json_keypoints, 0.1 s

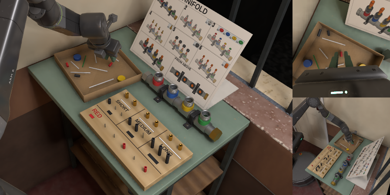R 762 100 48, 44 3 -90, 9 -100 1, 19. Base. Camera -67 -443 855, 63 29 -72, 47 -88 7
{"arm": {"points": [709.1, 95.7, 155.4, 760.2, 119.0, 47.6, 763.5, 80.4, 47.8]}, "base": [0.0, 0.0, 0.000]}

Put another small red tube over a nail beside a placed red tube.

{"arm": {"points": [709.1, 94.1, 149.7, 759.6, 119.2, 42.0, 763.6, 80.6, 41.9]}, "base": [0.0, -0.1, 0.000]}
